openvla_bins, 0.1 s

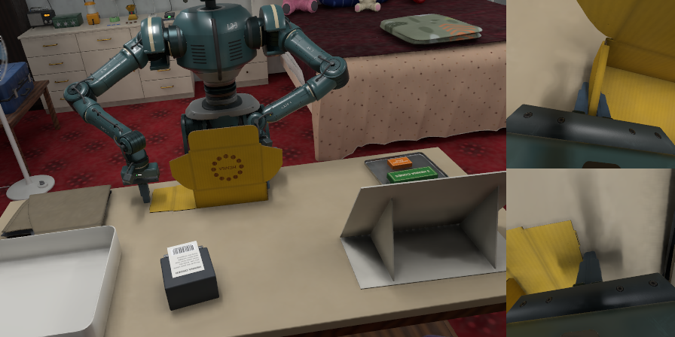R -350 99 1425, 7 85 51, -99 11 -5, 0. L 38 56 1423, 12 99 0, -99 12 -5, 9. Base. Camera 1593, -8 -86 -51

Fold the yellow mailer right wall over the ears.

130 128 128 128 129 128 0 128 128 128 128 128 128 0 128 128 128
